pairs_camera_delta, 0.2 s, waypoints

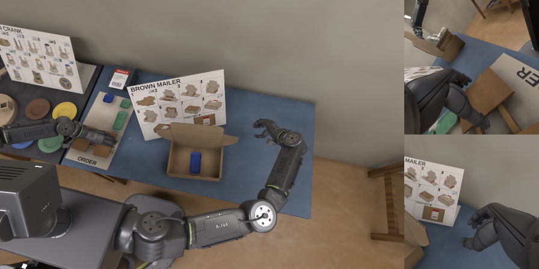R 229 -15 981, -51 25 82, 0 -96 30, 28, tips 13 19 104, 18 60 105, 4 60 105, -10 60 103, -23 62 92. L -475 41 1115, 3 24 97, -97 -24 9, 81, tips 13 9 104, 17 -88 105, 3 -89 105, -11 -90 103, -23 -85 88. Base. Camera 1098, 1 -36 -93

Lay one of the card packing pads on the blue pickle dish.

R: position x=+0 y=+0 z=+0 rotation rx=+0.1 ry=-0.1 rz=+0.0 grip=+1 thumb thumb_x=+0 thumb_y=+1 thumb_z=+0 index index_x=+0 index_y=+0 index_z=+0 middle middle_x=+0 middle_y=+0 middle_z=+0 ring ring_x=+0 ring_y=+0 ring_z=+0 little little_x=+0 little_y=+0 little_z=+0 | L: position x=-1 y=+5 z=+11 rotation rx=+0.3 ry=-0.1 rz=+0.0 grip=-14 thumb thumb_x=+0 thumb_y=-8 thumb_z=+1 index index_x=+0 index_y=+12 index_z=+1 middle middle_x=+0 middle_y=+12 middle_z=+0 ring ring_x=+0 ring_y=+12 ring_z=+0 little little_x=+0 little_y=+4 little_z=+3 | base forward=+0 left=+0 turn_left=+0.0
